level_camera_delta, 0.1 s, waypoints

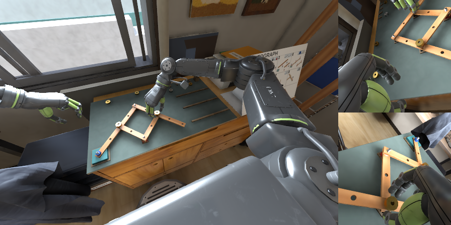R -60 441 358, 0 100 0, -70 0 -71, 33, tips 15 23 125, 24 71 125, 7 71 126, -10 41 65, -22 39 60. L -396 367 269, 0 100 0, -75 0 -66, 36, tips 14 -22 124, 23 -73 126, 6 -72 125, -10 -40 66, -21 -39 60. Base. Head -21 51. Camera 500, 0 78 63, 100 0 0

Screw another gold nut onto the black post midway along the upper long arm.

R500500500501468500499t500500500i500500500m500501499r500500499l500500500 L499500500t500500500i500500500m500500500r500500500l500500500 B500500500 E501500
